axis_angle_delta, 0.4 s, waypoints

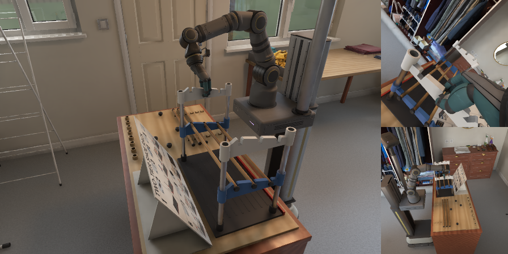R 442 163 325, -3 -4 -100, -11 99 -3, 7, tips 14 31 103, 18 51 105, 4 50 102. Base. Camera 756 991 704, -25 -82 -51, -95 30 -2

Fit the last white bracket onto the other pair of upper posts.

position: 0.0 0.0 0.5; gripper: 0.9; thumb: 0.0 -0.1 0.0; index: 0.0 0.1 0.0; middle: 0.0 0.1 0.0
base: 0.0 0.0 0.0
